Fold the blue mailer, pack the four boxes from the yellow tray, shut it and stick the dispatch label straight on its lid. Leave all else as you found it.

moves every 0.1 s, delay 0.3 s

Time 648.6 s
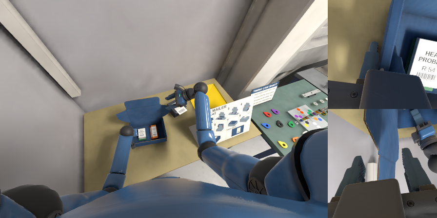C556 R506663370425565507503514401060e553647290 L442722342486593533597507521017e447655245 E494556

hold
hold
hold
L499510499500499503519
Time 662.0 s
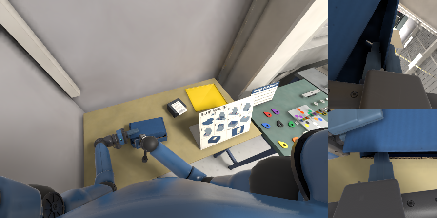C556 R462700320458583536589530535000e552655253 L460697337589514543498407536010e442654249 E494556

R499500502 L500500500
hold
hold
L500500499500500500500
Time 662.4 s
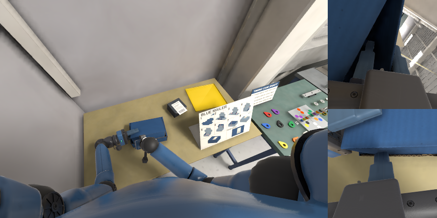C556 R462700320458583536589530535000e552655253 L460698336590512542497406535026e442654249 E494556

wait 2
R509484500497501498500
R519468499493501496500
R522465506491501495500
R521472517491502494500
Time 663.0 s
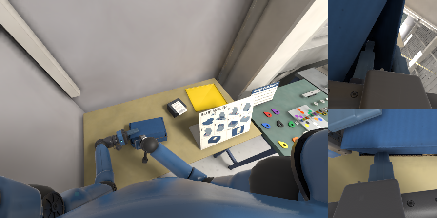C556 R463697320459584535589529534000e552655253 L460698336590512542496406535026e442654249 E494556

R514492528491502494500
R506510533491502494500 L497499499
R502511523494501496500 L483495492
L466491485
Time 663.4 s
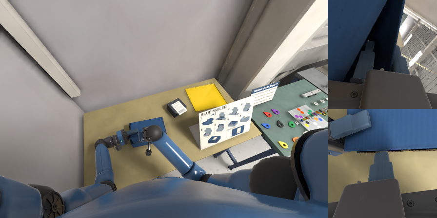C556 R471687326467591524592526528000e546654259 L460698336590512542496406535026e442654249 E494556

L459488481
R501503498 L462488482
R502513495 L477493489
R503523492
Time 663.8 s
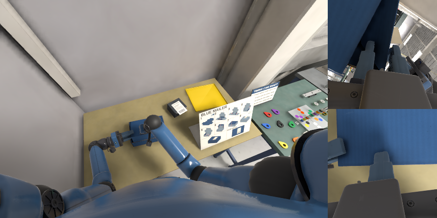C556 R472690332470593519593525526000e543653264 L448695330590512542496406535026e440654248 E494556

R502524493 L500499500
R502521495
R501517496
R500513498
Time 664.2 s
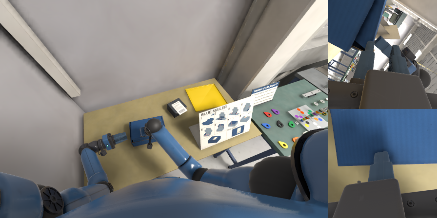C556 R473697330470593519593525526000e545654261 L442693327590512542496406535026e439654248 E494556

R500509499
R500507499
R500505499
hold
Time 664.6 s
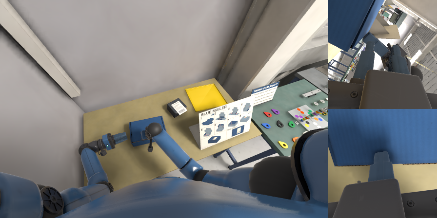C556 R473703329470593520593525526000e546654260 L442693327590512542496406535026e439654248 E494556

R500502500
hold
R500498500 L499500500500500500504
R500480504498500499500
R499461510496500498500 L502499502
R497459524495500497500 L514497508499498501500
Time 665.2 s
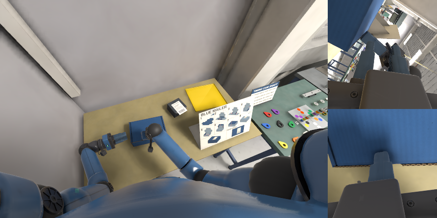C556 R473704329470593520593524526000e546654260 L442693327590512542496406535026e439654249 E494556

R496466537494499497500 L527495514497495503500
R496471544494499497500 L540495521497492503500
R496473546495500497500 L548495526497490502500
R496474546495500498500 L552496528497490501500
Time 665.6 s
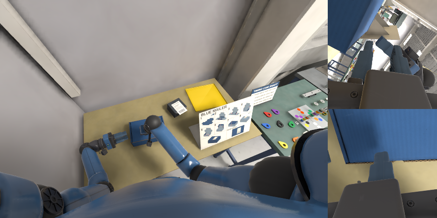C556 R472690336473595514594523525000e538651271 L447692330589514544497407536030e443654246 E494556

R497476543495499498500 L553498527497489500500
R498485526 L553501526496489500500
R499494508 L552502526497489501500
L553501525498488501500
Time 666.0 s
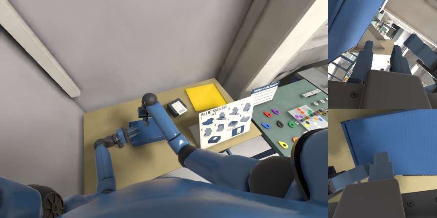C556 R470678356476597506595522524000e527640291 L467691341581519555495409540030e448655238 E494556

L554499524498488501500
L554497523499489501500
L554497523501488500500
L554499523502487500500
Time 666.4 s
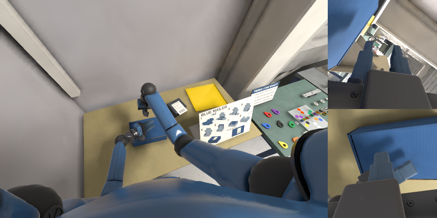C556 R470676360477597504595521524000e526639293 L491691353571523567488410543030e448655238 E494556

L554503521501486500500
L551513519501485501500
L547523516501484502500
L534529510500486504500
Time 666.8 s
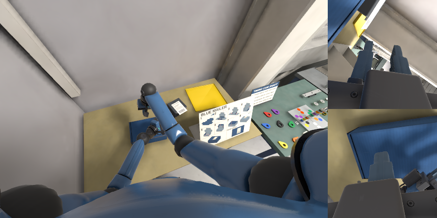C556 R470676360477597504595521524000e526639293 L514691363557522579481410539030e452654248 E494556

L521527504499489505500
L509517500
L502506500499498501500
hold
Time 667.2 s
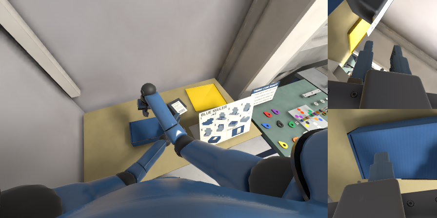C556 R470676360477597504595521524000e526639293 L530699368540523589477409534030e463651259 E494556

hold
hold
hold
R500500501
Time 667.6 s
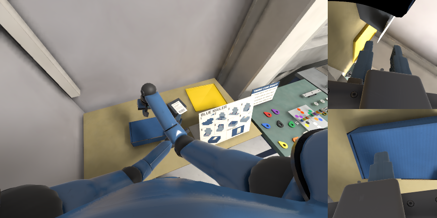C556 R470676360477597504595521524000e526639293 L533704369534525591477409534030e468649262 E494556

hold
hold
hold
L502501506
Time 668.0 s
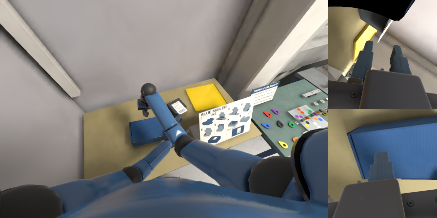C556 R470676360477597504595521524000e526639293 L532704369534525590477409534030e467649262 E494556

L505503513
R501501500 L507504516
L506504516500501500500
L506504517
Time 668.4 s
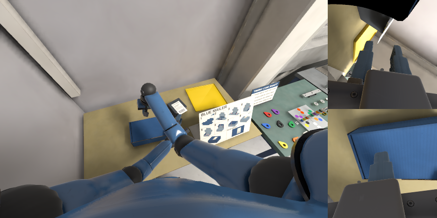C556 R470676360477597504595521524000e526639293 L533704370534525590477409534030e469649264 E494556

L505504515
L503502509
hold
hold
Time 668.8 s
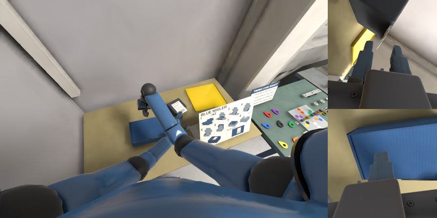C556 R470676360477597504595521524000e526639293 L536706378535525590478409534030e477642276 E494556

L500500499500500500470
hold
hold
hold
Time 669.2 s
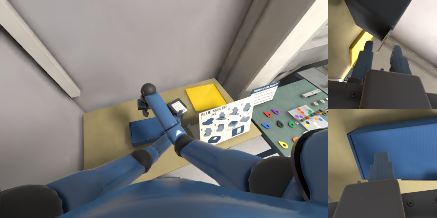C556 R470676360477597504595521524000e526639293 L536706379535525590478409534030e478640278 E494556

hold
hold
hold
hold
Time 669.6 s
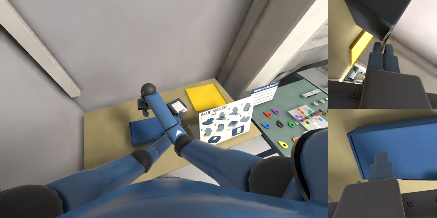C556 R470676360477597504595521524000e526639294 L536705380535523591477408532001e478640278 E494556

hold
hold
L500503499497500500500
L500497499
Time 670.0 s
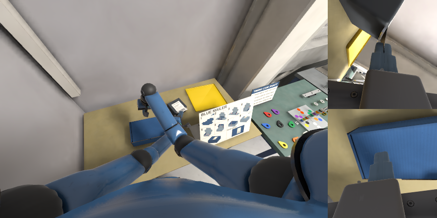C556 R470676360477597504595521524000e527639294 L536704380535522591478408531000e478640278 E494556

L500486499
L500475499
L501469498
L500467498
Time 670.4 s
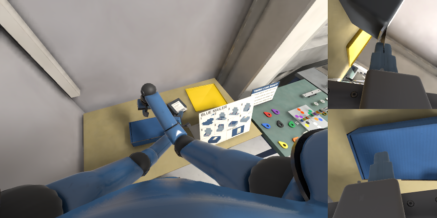C556 R470676360477597504595521524000e526639292 L536702379535525591478408533000e474644272 E494556

L500475499
L500488500
hold
hold
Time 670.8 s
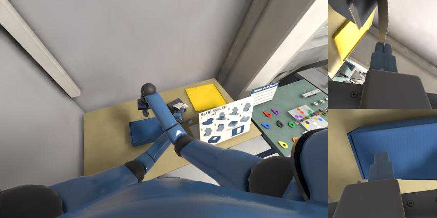C556 R470676360477597504595521524000e526639294 L536689379535525590477409534000e470648267 E494556

hold
L489497495501502500500
L477495489502503500500
R499499499 L464494482504506498500
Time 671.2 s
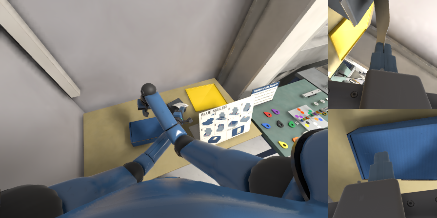C556 R470676360477597504595521524000e526639293 L536689379535525590478409534000e469648266 E494556

L457492477507510497500
L454493471507512497500
L454493468506512497500
L455494466505511497500
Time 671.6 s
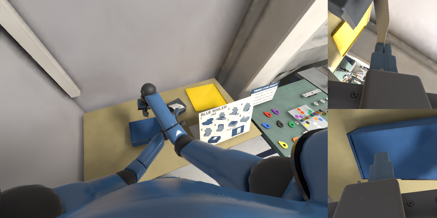C556 R470676360477597504595521524000e526639293 L522687372544519588479407530000e457653255 E494556

L456496466503510498500
L456498466502508498500
R502501500499500500500 L456500466502506499500
R506505501498500503500 L457501464502504499500
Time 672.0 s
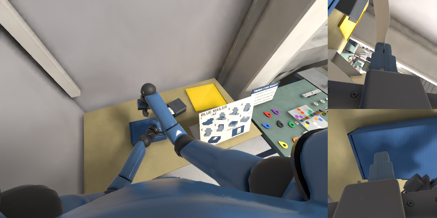C556 R470676360477597504595521524000e526639293 L505685359557512581480406528000e449655241 E494556

R512510502496499506500 L459503464501503499500
R515513501495499508500 L466504469
R515511502496499508500 L475505476500500499500
R510507501498499505500 L486504487
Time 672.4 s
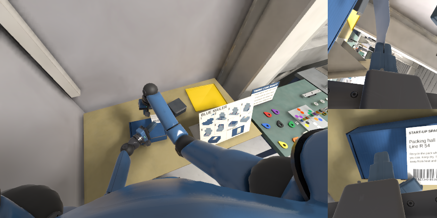C556 R473679361473596501594526524000e529640293 L484685342564508576481406527000e449653222 E494556

hold
hold
hold
hold
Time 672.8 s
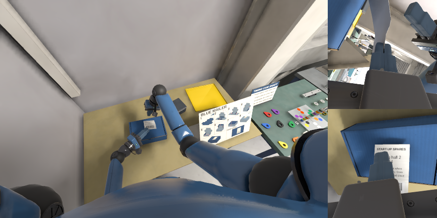C556 R476682361466594497591534524000e532641293 L477686336564508576480406527000e451652217 E494556

R500499500
hold
R500499500
hold
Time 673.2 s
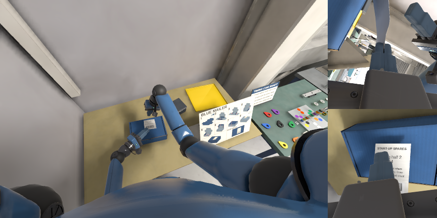C556 R476682361466594497591534524000e533641293 L477686336564508576480406527000e452652217 E494556

hold
hold
R500509498499500500500 L500506500499497498500
R500518495498500499500 L500513499497495496500
R500522494498500499500 L500517498496497499500
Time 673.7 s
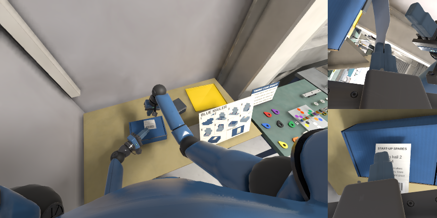C556 R476682361466594497591534524000e533641293 L477686336564508576480406527000e451652218 E494556

R499521495498500500500 L500519498494500503500
R499521494 L501519498492502506500
R500521494499500500500 L501519496492503507500
R500522494498500499500 L501516496494503507500
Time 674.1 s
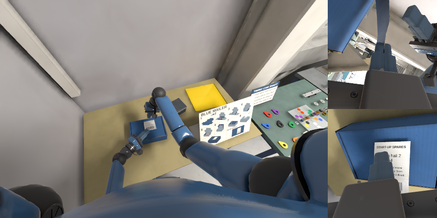C556 R476689359467594494591534523000e533642292 L477692335561510578477408530000e451652218 E494556

R499520495 L500513497497502506500
R499511497 L500507499499502504500
R500503499
L500500500
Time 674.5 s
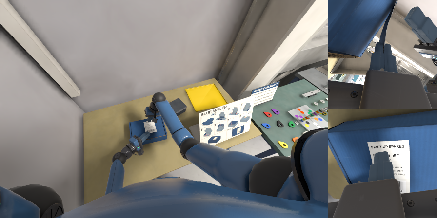C556 R476699357467594492591534522000e533642291 L477700334562524574487409540000e451652218 E494556

hold
R501501500
R501505500
R500510500 L500499500500501500500
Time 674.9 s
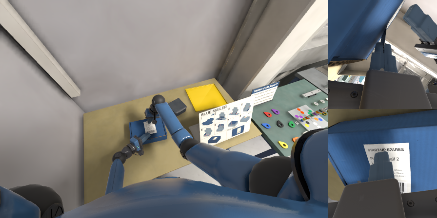C556 R475701356467594492591534522000e533642291 L477701334563526573490409541000e451653219 E494556

R500512500
R500511500
R500507500 L501498500
L500496501500500500514
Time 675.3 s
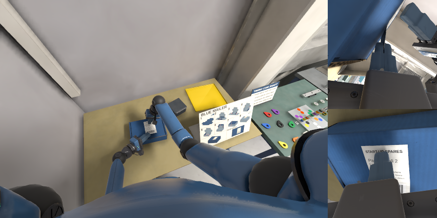C556 R476704356467594492592534522000e533642291 L477701334563526573490409541000e451653219 E494556

hold
hold
hold
L499499500
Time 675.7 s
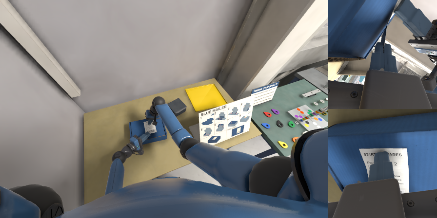C556 R475705357467594492591534523000e533642292 L477700335563526573490409540000e451653219 E494556

L493497495500502500500
R500505500 L487495489500504500500
R500499500 L484493486500505500500
R501493498 L483492486499505500526
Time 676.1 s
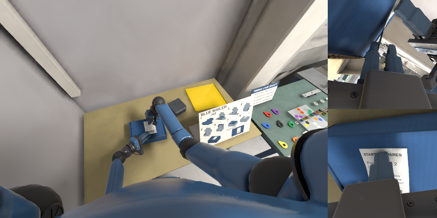C556 R475704357467594492591534523000e533642292 L477699334563526573490409541014e451652219 E494556

R503492487 L475488492500507500500
R505496477 L467483496500509500500
R504506482 L462479497500511500500
R502512493 L461479498500511500500
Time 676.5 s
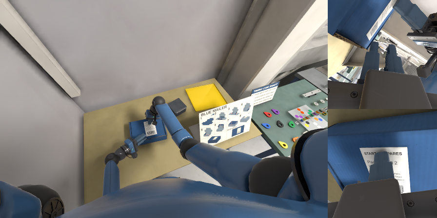C556 R476703355467594492592534522000e534644289 L470696327569526568493409542014e456652219 E494556

R500510499 L461480499500511500500
R499505501 L464482500500510500500
R499499501 L477489501500507500500
R500493499499500500500
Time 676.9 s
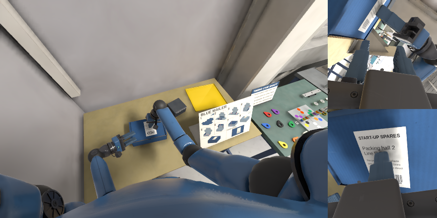C556 R477705350467594492591534522000e535646285 L453687326578526557500409542040e452654233 E494556

R503492487 L499499501
R506496476
R505505481
R502511493 L501499499
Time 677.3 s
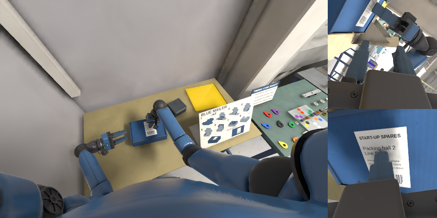C556 R478703349467594492591534522000e537647282 L445684325583526550503409542040e449655237 E494556

R500509500
hold
R499498501
R500492499
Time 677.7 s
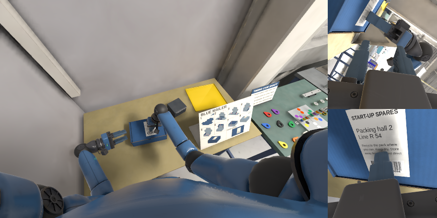C556 R479705343467594492591534522000e538649280 L445683326583526550503409541040e448655238 E494556

R503491489
R506495478
R505505482
R502512492
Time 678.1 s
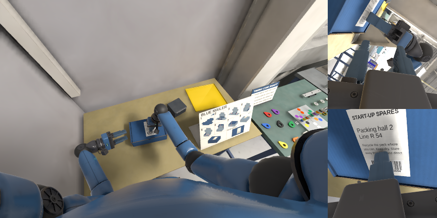C556 R479703342467594491591534522000e540649276 L445684325583526550503409542040e449655237 E494556

R500510499
hold
hold
hold
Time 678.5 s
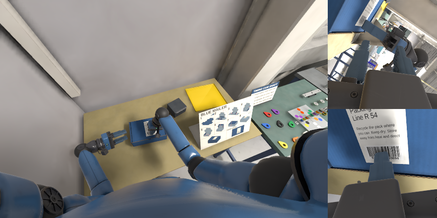C556 R480705337467594492591534522000e541651274 L445683326583526550503409541040e449655238 E494556

hold
L499500502
hold
hold
R499503501 L500501501
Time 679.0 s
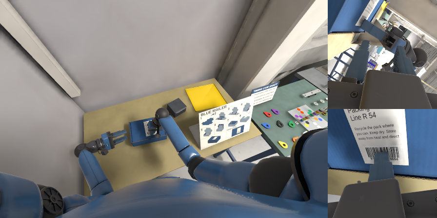C556 R481705337467594492591534522000e541651273 L445683326583526550503409541040e449655238 E494556

hold
R499501501
R499491501
R500478501500500500540
R507461503501500500540
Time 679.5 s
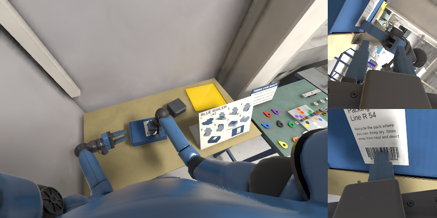C556 R480705337467594491591534522000e541651273 L445684326583526550503409541040e448655238 E494556

R518452505502500500540
R533457508502500501540
R546467512502500501540
R552473514502500500532
